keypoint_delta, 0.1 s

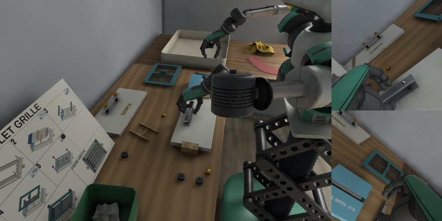R 232 483 1184, 0 100 1, -97 0 25, 34, tips 14 23 124, 24 71 126, 7 72 126, -10 40 66, -21 39 60. L 102 578 827, -4 100 1, 96 4 -29, 30, tips 15 -25 124, 24 -69 125, 6 -69 125, -10 -40 62, -22 -40 57. Camera 638, 0 57 82, 100 0 0

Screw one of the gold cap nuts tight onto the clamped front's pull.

R500500500504500499495500501t500500500i500500500m500500500r500500500l500500500 L500500500504500499496500501t500500500i500500500m500500500r500500504l501501503
